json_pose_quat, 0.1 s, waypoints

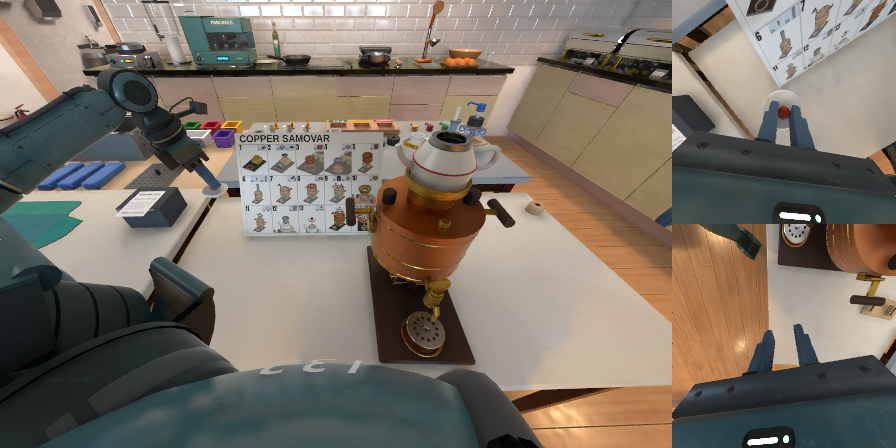R 420 -200 354, 0 0 -100, 69 72 0, 28. L 359 521 218, 29 -7 -96, -25 -97 -1, 17. Base. Head 29 43. Camera 102 40 508, 64 35 -68, 49 -87 0
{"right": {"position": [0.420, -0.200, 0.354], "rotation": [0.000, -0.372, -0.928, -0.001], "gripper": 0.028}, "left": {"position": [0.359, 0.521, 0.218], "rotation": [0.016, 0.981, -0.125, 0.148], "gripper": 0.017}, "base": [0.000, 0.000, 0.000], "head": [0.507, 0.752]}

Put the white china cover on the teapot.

{"right": {"position": [0.420, -0.200, 0.353]}, "left": {"position": [0.366, 0.499, 0.241], "rotation": [0.024, 0.977, -0.155, 0.146], "gripper": 0.007}}
